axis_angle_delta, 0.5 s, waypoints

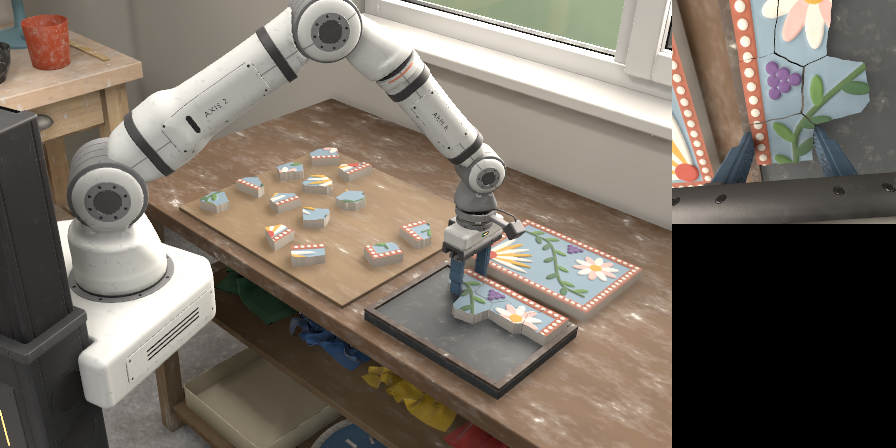R 450 -450 40, 0 0 -100, -96 29 0, 60. Base. Camera -742 -825 873, 76 41 -51, 48 -88 1

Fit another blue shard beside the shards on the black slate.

position: 0.0 0.0 0.2; rotation: -0.77 -0.63 -0.14 0.1; gripper: 7.5
base: 0.0 0.0 0.0
